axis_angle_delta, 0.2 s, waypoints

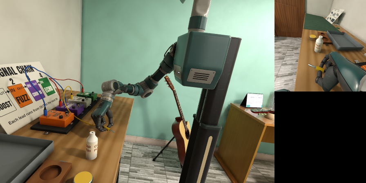R 401 110 36, -33 21 -92, 53 85 0, 2, tips 18 34 106, 19 58 107, 6 45 63, -10 42 56, -22 42 51. Base. Camera 290 716 399, -1 -97 -26, -99 -2 12

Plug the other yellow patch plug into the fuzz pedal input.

position: 2.1 -0.6 4.7; rotation: -0.20 -0.92 0.35 5.7; gripper: 0.0; thumb: 0.1 0.6 -0.3; index: 0.1 -0.6 -0.3; middle: 0.0 0.0 0.0; ring: 0.0 0.0 0.0; little: 0.1 -0.1 0.0
base: 0.0 0.0 0.0
